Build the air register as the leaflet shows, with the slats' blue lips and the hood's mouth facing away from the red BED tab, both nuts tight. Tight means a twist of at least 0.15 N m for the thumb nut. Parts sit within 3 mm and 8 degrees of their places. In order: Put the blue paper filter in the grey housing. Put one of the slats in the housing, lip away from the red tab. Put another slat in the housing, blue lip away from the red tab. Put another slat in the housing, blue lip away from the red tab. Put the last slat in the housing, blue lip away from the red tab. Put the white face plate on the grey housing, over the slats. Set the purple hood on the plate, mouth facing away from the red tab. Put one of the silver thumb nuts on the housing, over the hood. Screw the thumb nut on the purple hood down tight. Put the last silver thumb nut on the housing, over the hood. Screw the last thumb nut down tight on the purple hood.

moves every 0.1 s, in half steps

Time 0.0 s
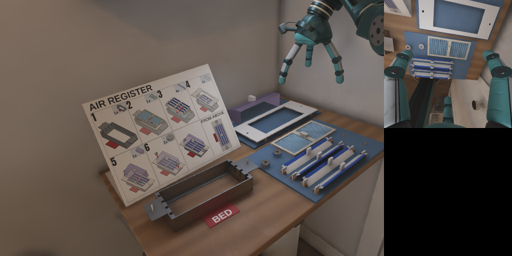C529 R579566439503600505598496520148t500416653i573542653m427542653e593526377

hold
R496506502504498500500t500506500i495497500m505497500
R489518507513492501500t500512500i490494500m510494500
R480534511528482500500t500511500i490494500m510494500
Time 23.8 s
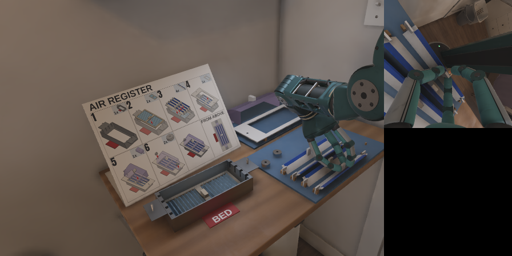C529 R588615396538573444449466421016t500483653i513508653m485509654e575545355

Ri495497500
Ri495497500m500500499
Ri495497500
Rt500500499i495497499
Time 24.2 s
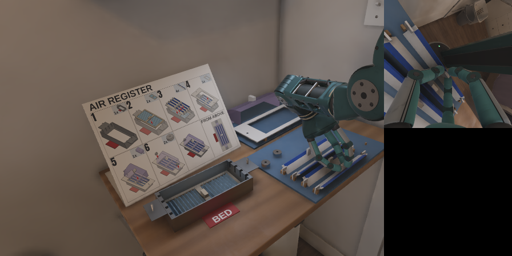C529 R588615396538573444449466421014t500482653i508505653m485509653e575545355

Rt500504498i496498497m506497497
Rt500510496i490494493m513492493
Rt500515493i486492489m518489489
Ri487492491m517490491
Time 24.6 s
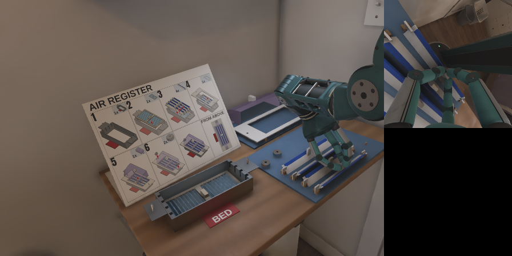C529 R588615396538573444449466421008t500484652i504503650m487508652e575545355

Rt500511495i491495494m514492493
hold
Ri492495495
hold
hold
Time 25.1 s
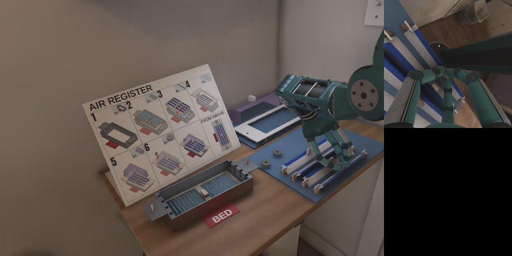C529 R588615396538573444449466421008t500484652i505503651m486508652e575545355

R500486500
R498468500502502500500
R490450500508512504500
R478438501514522509500
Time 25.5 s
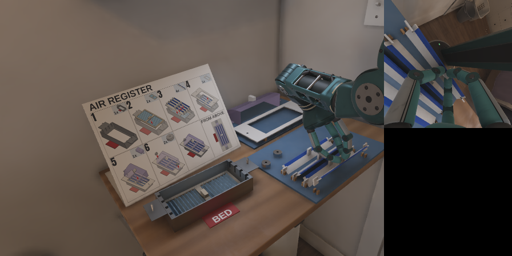C529 R587607396533576445445468423008t500484652i504502650m486508652e576545352

R456440504525540517500t500512495m515490491
R434448505535556526500t500513494i490494494m517489490
R420462504537564530500t500515492i488493492m518488488
R414474506537566532500m519488488
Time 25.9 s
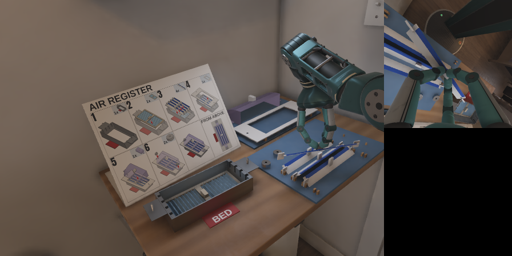C529 R571597397497592461422473443007t500484652i504502650m487508652e577546348

R412482506532566534500m519488488
R412486504526566533500t500515492m519487487
R414490500522566535500m519487488
R416492498518568535500i489494493m519487488
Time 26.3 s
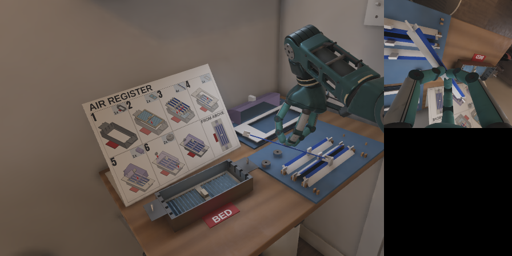C529 R551594399461591491411459479007t500484652i503502650m487508652e579547340

R420492496510568535500m519487487
R424492492504568532500m519487487
R428494491497570530500m519487487
R432494489491570528500m518487487
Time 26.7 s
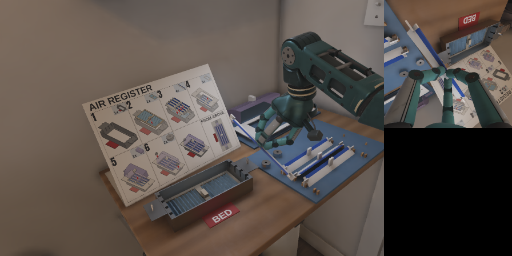C529 R534592397443580518423440523007t500484652i503502650m487508652e581548333

R437494485485570525500i490494493m518487487
R439496481481570523500m518487488
R443496479479568521500i490494494m518487488
R445496477477566519500m518486488
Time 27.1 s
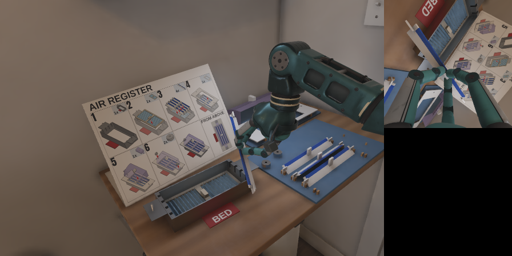C529 R521591394445575537456437564007t500484652i504502650m487508652e583548331

R445496475473566517500m518486488
R447496473471568515500m518486488
R449498472471570515500m518486488
R449500470469570515500m518486488
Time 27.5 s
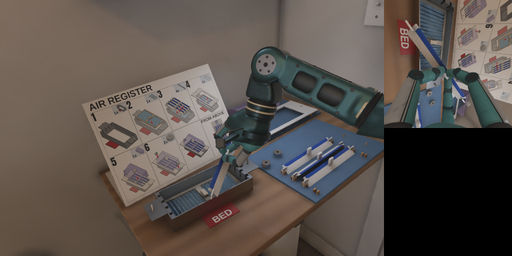C529 R509590388459579546502450587007t500484652i503502650m487508652e582548332

R450504466467570512500t499516492i491494494m518486488
R452512464467568512500t499516492m518486488
R459528468471560511500t499516492m518486488
R469542475478548509500t499516492m518485488
